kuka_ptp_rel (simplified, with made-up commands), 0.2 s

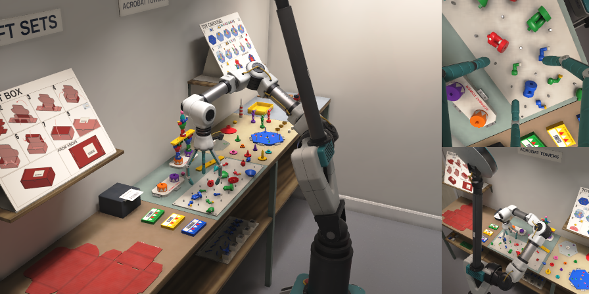R joints 142 17 -112 97 -62 79 135, 535 37 63, 3 -5 -100, -42 90 -5, 99, tips 0 -55 200, 50 29 200, -47 27 199. Torso joints 127. Camera -229 1682 1002, 35 -84 -40, -92 -39 0

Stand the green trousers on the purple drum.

PTP_REL {A1 0.16, A2 0.33, A3 -0.01, A4 0.28, A5 0.51, A6 0.42, A7 -4.30}
GRIP(78.1)
SET_thumb({thumb_x 0.0, thumb_y 8.4, thumb_z -1.5})
SET_index({index_x -6.6, index_y -3.8, index_z 0.0})
SET_middle({middle_x 6.4, middle_y -4.1, middle_z -2.5})
